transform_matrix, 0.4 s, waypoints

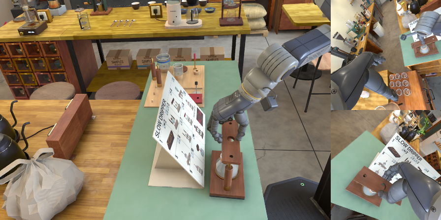R 565 140 1087, -9 3 -100, 92 -38 -9, 34, tips 16 22 124, 23 71 125, 7 71 125, -10 43 56, -22 42 50. L 362 369 1348, 0 0 -100, -100 0 0, 96, tips 15 12 123, 21 -106 124, 4 -106 125, -13 -107 122, -28 -104 102. Base. Camera 827 661 1613, -14 -79 -60, -97 24 -8
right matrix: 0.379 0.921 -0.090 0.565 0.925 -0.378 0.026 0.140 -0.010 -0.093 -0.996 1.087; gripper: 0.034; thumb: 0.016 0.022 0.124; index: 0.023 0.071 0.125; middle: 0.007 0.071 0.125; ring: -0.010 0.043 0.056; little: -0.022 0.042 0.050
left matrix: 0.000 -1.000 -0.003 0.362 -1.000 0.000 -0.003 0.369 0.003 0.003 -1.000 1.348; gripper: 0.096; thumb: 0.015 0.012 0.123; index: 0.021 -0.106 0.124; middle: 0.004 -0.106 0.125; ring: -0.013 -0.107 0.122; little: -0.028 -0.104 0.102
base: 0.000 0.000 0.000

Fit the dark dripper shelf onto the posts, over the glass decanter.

right matrix: 0.377 0.922 -0.089 0.565 0.926 -0.376 0.029 0.141 -0.007 -0.093 -0.996 1.084; gripper: 0.019; thumb: 0.020 0.055 0.113; index: 0.022 0.056 0.122; middle: 0.006 0.057 0.120; little: -0.021 0.042 0.050
left matrix: 0.000 -1.000 -0.002 0.362 -1.000 0.000 -0.002 0.369 0.002 0.002 -1.000 1.349
